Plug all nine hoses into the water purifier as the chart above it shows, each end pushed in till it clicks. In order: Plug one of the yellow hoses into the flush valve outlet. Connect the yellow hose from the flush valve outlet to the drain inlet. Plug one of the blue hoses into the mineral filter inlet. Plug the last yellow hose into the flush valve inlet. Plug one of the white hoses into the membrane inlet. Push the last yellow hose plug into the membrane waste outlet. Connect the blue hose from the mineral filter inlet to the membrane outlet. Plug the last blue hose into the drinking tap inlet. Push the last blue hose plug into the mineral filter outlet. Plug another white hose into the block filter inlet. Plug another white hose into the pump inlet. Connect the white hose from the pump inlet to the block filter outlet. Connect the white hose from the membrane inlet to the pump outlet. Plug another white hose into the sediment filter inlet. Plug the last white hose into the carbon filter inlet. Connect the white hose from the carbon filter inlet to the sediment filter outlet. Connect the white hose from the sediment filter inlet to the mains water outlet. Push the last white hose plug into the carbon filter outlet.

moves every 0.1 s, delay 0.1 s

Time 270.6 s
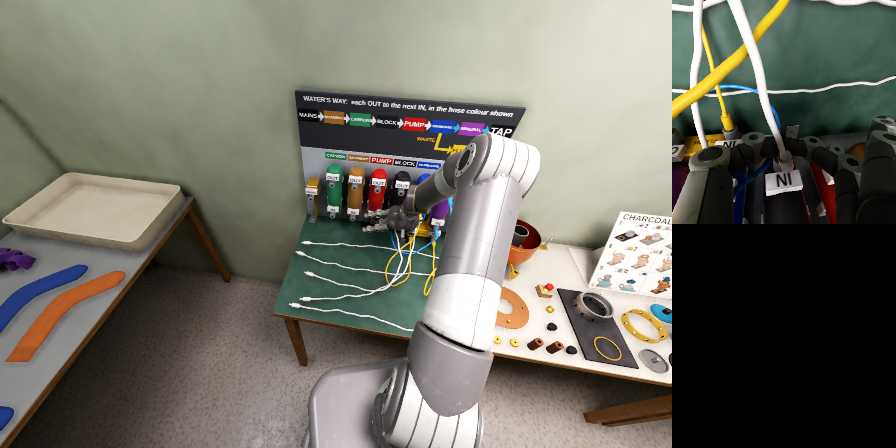C548 R558710429489593534403482518000t500489656i530615665m500507657r470620661e565570342 E492548

Rt500507497i500499501r500492506
Rm500489494r500492505
Ri500501499m500488494r500492505
R499500497t500508496r500492505
R498500495r500492505
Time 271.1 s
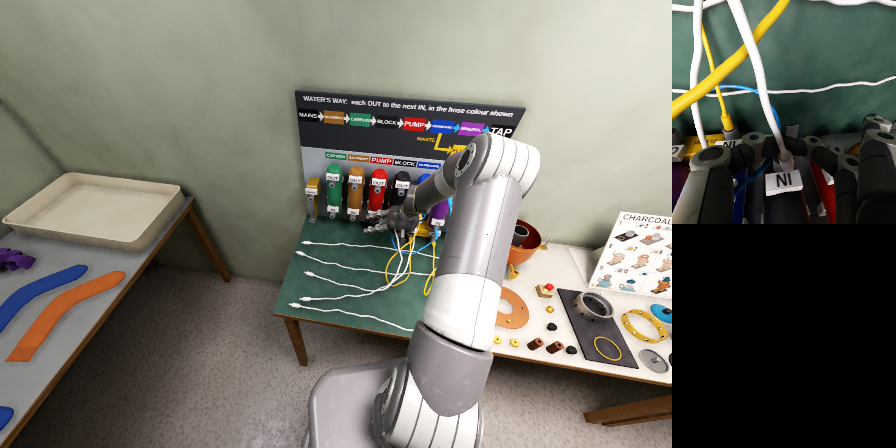C548 R558710429489593534403482518000t500490656i530608670m500507658r470607670e565570342 E492548

R497500493i500497502r500493504
R496501492i500495503r500496502
R496505495r500498501
R497508499i500498501r500498501
R497510500t500509495i500498501m500486492
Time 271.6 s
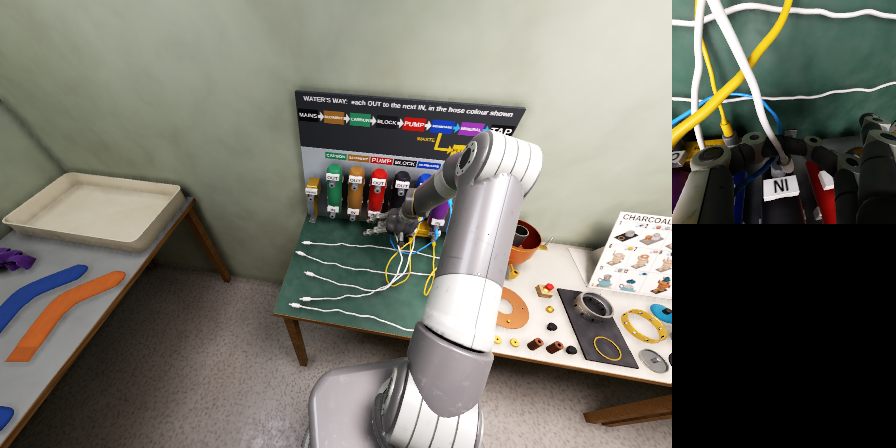C548 R556711426489593534403482518000t500490656i530604672m500507658r470599675e565569341 E492548

R497509500i500498501
R498507500i500498501r500499500
R499504500i500497501r500499500
R499502500t500510495m500484491r500499500
R499501500i500497501m500485491r500497501
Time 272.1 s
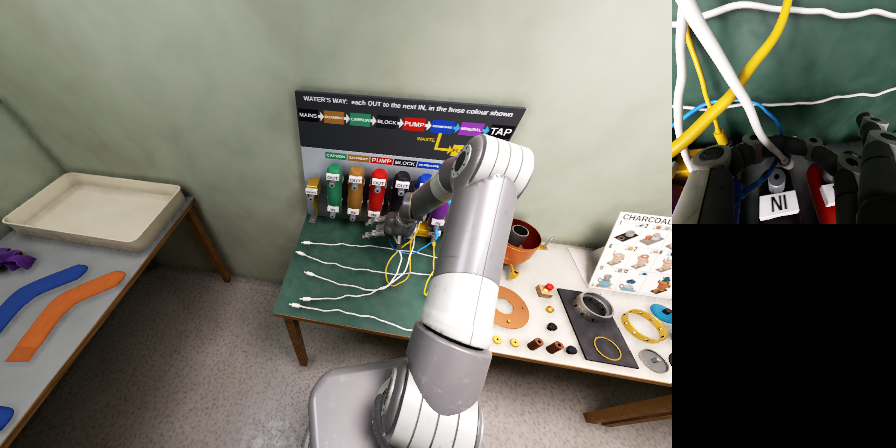C548 R555715426489593534403482518000t500490656i530601674m500507658r470597676e565572343 E492548

Rt500508496i500496502m500487493r500497501
Ri500496502
Ri500496501
hold
Rt500510494m500484490r500501500
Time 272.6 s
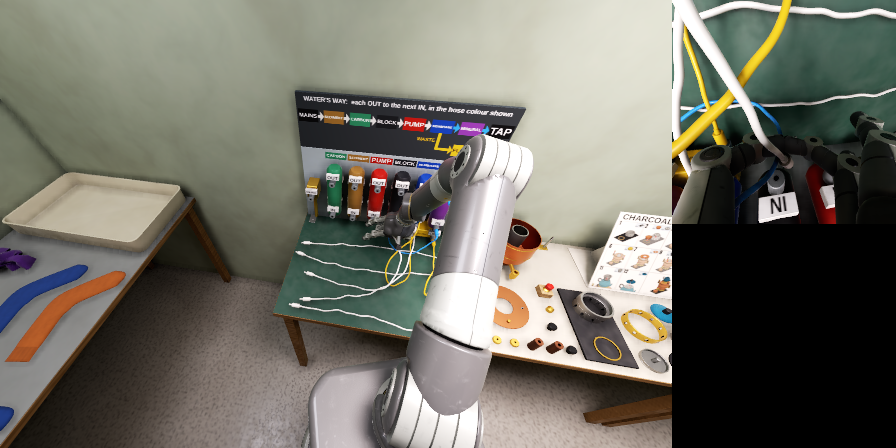C548 R555716426489593534403482518000t500490657i530594676m500508659r470594677e565572343 E492548

Rt500512492i500501500m500481487
Rt500513492m500480487
Rt500506495i500508496m500487491r500508496
Rt500494499i500519489m500503498r500517491
Rt500486501i500521488m500514501r500521488
Rt500486503i500517489m500515502r500516489
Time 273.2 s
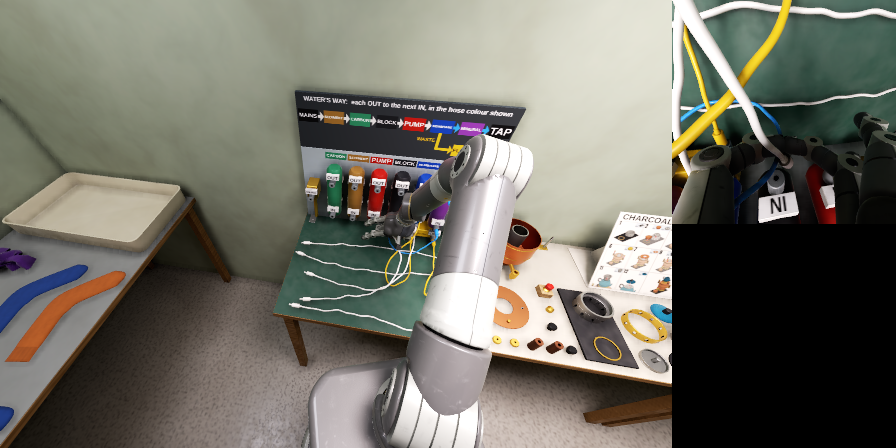C548 R555716426489593534403482518000t500489656i530603672m500508658r470603673e565572343 E492548

Rt500490502i500513490r500511491
Rr500510492
hold
Ri500502498
Rt500499500
